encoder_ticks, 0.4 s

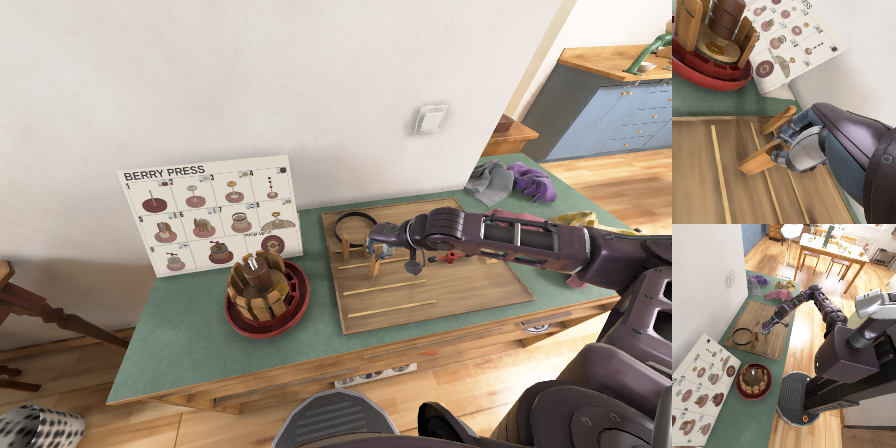R joints 73 73 -90 128 59 -41 25, 429 -177 919, 8 5 -100, 77 63 9, 5, tips 12 29 104, 19 47 106, 6 47 106, -9 36 47, -18 35 43. Torso joints 663. Base. Camera 129 -18 1383, 67 -13 -74, -19 -98 0
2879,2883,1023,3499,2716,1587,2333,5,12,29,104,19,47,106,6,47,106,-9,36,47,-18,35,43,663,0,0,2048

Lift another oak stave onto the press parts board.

2859,2888,1020,3502,2680,1609,2348,0,14,45,98,18,40,103,5,39,102,-9,36,46,-18,35,43,663,0,0,2048
